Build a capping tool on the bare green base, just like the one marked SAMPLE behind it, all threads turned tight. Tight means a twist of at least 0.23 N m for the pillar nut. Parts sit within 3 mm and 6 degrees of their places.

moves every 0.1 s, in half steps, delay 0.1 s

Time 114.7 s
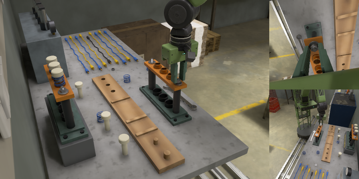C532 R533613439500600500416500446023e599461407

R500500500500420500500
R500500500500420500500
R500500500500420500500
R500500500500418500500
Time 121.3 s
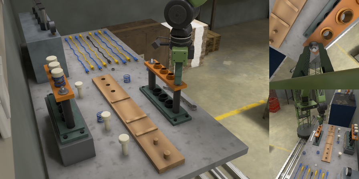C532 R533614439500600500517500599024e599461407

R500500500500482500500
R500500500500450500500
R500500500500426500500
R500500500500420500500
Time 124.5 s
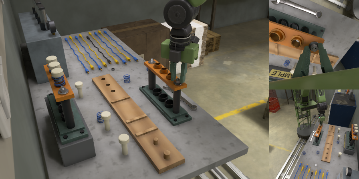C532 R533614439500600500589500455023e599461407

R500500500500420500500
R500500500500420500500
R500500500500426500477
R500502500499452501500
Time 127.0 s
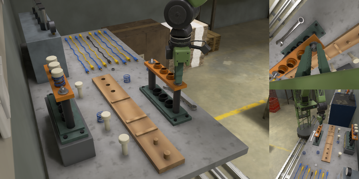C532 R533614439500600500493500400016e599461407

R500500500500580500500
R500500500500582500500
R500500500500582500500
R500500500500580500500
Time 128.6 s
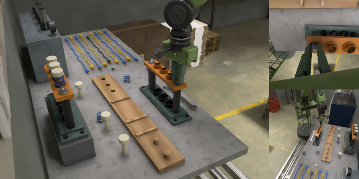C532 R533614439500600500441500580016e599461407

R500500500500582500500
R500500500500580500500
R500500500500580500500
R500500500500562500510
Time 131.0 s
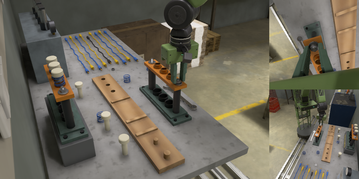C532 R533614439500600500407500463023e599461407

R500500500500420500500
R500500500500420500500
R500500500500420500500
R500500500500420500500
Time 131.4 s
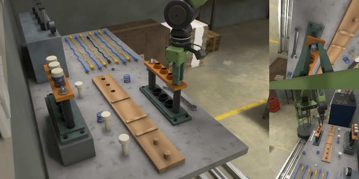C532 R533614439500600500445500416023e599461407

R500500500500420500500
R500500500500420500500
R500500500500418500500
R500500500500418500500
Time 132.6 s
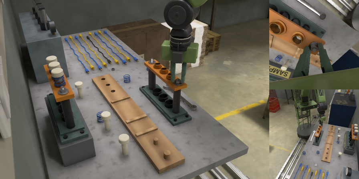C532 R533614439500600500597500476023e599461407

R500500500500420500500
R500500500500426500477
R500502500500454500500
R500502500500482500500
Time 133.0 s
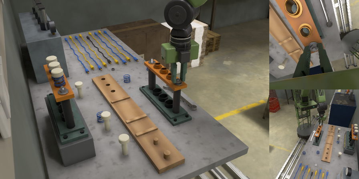C532 R533614439500600500597500526021e599461407

hold
hold
hold
hold
R500502500500534500500
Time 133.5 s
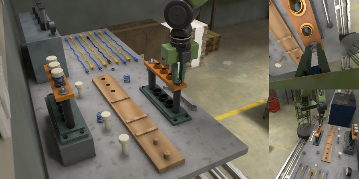C532 R533614439500600500594500534016e599461407

R500502500500568500500
R500502500500582500500
R500502500500582500500
R500502500500582500500
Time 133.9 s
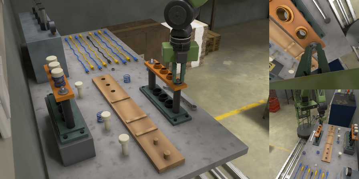C532 R533614439500600500600500494016e599461407

R500502500500582500500
R500502500500582500500
R500502500500582500500
R500500500500580500500
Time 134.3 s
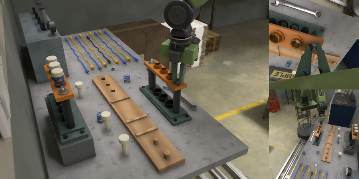C532 R533614439500600500579500438016e599461407

R500500500500580500500
R500500500500582500500
R500500500500582500500
R500500500500580500500
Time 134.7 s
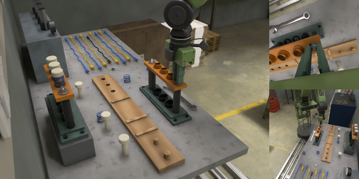C532 R533614439500600500529500404016e599461407

R500500500500580500500
R501500499500580500500
R501500499500582500500
R501500499500582500500
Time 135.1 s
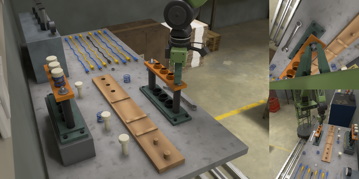C532 R533614439500600500470500405016e599461407

R500500500500580500500
R501500499500580500500
R501500499500580500500
R501500499500580500500
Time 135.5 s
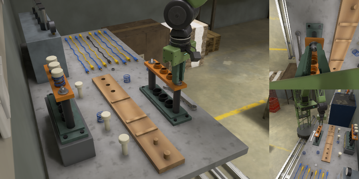C532 R533614439500600500421500439016e599461407

R501500499500580500500
R501500499500582500500
R500500500500582500500
R500500500500580500500
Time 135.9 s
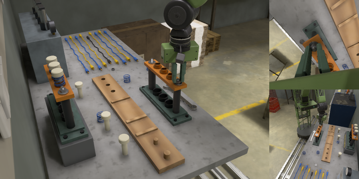C532 R533614439500600500400500495016e599461407

R500500500500580500500
R501500499500580500500
R500500500500580500500
R500500500500582500500
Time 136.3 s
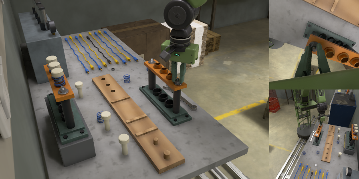C532 R533614439500600500415500553016e599461407

R500500500500582500500
R500500500500580500500
R500500500500580500500
R500500500500580500500
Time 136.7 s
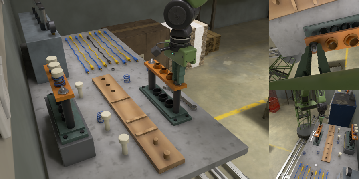C532 R533614439500600500461500592016e599461407

R500500500500580500500
R500500500500562500510
R500500500500532500507
hold
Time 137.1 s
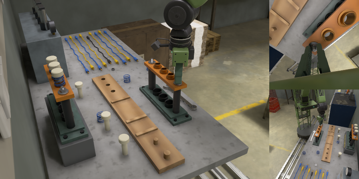C532 R533614439500600500515500599017e599461407

hold
R500500500500480500500
R500500500500448500500
R500500500500426500500
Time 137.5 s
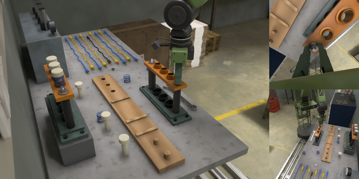C532 R533614439500600500513500599023e599461407

R500500500500420500500
R500500500500420500500
R500500500500420500500
R500500500500420500500
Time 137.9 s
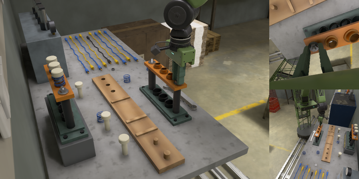C532 R533614439500600500464500593023e599461407

R500500500500420500500
R500500500500418500500
R500500500499418501500
R500500500499420501500
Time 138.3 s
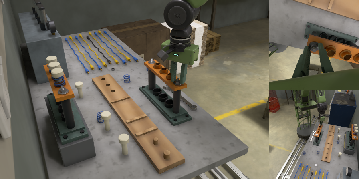C532 R533614439500600500413500550023e599461407

R500500500500420500500
R500500500500420500500
R500500500500420500500
R500500500500420500500
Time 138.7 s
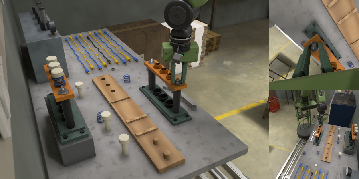C532 R533614439500600500400500492023e599461407

R499500499500418500500
R500500500500418500500
R500500500500420500500
R500500500500420500500
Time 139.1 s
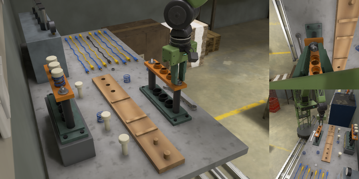C532 R533614439500600500423500436023e599461407

R500500500500420500500
R500500500500420500500
R500500500500420500500
R500500500500418500500
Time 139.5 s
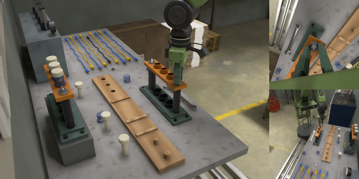C532 R533614439500600500473500404023e599461407

R500500500500418500500
R500500500500420500500
R500500500500420500500
R500500500500420500500
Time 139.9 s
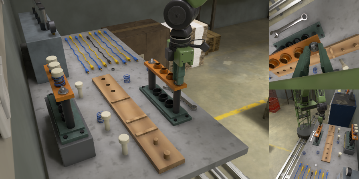C532 R533614439500600500533500406023e599461407

R500500500500420500500
R500500500500420500500
R500500500500420500500
R500500500500418500500
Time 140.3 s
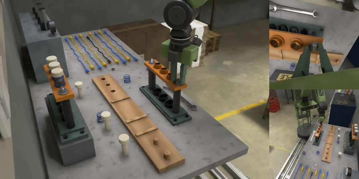C532 R533614439500600500581500441023e599461407

R500500500499418501500
R500500500499420501500
R500498500501420501500
R500500500501424501477
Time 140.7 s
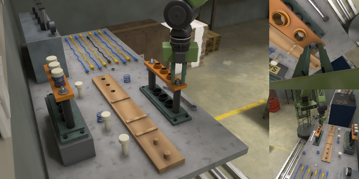C532 R533614439500600499600500490023e599461407

R500500500500454500500
R500504500500484500500
R500502500
hold
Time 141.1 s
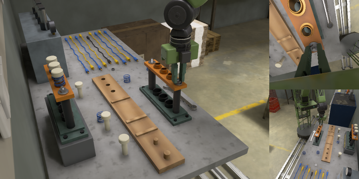C532 R533614439500600500594500534016e599461407

hold
hold
hold
R500502500500534500500
R500502500500568500500
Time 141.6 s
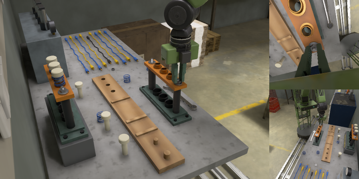C532 R533614439500600500594500533016e599461407

R500502500500580500500
R500502500500580500500
R500502500500582500500
R500502500499582499500
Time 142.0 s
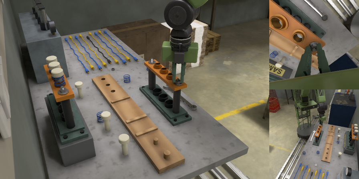C532 R533614439500600500596500473016e599461407

R500502500499580499500
R501502501500580500500
R501502501500582500500
R500502500500582500500
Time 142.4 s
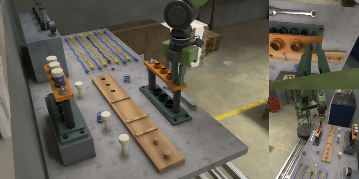C532 R533614439500600500564500423016e599461407

R500502500500580500500
R500502500500580500500
R501502501500580500500
R503502500500580500500
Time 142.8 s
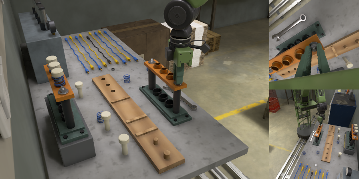C532 R533614439500600500509500400016e599461407

R501502499500582500500
R501502499500582500500
R501500499499580499500
R501500499499580499500
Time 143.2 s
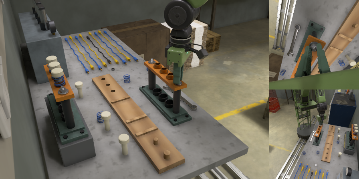C532 R533614439500600500450500413016e599461407

R501500499500580500500
R501500499500580500500
R501500499500580500500
R501500499500580500500
